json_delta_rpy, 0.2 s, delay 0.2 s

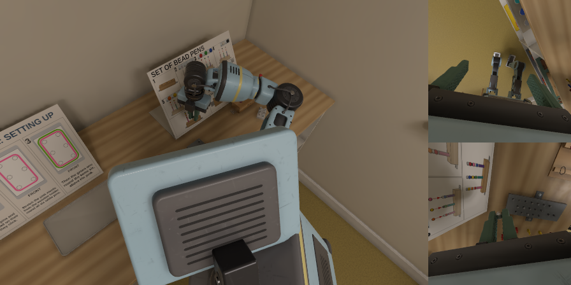R 262 -585 921, 1 0 -100, -94 35 -1, 11. L 339 135 1044, 0 0 -100, 0 -100 0, 110. Base. Camera 217 66 1741, -4 -55 -83, -100 -5 8

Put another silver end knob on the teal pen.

{"right": {"position": {"x": -33.9, "y": -32.1, "z": 7.2}, "rotation": {"roll": 0.0, "pitch": 0.3, "yaw": 1.2}, "grip": 0.00}}
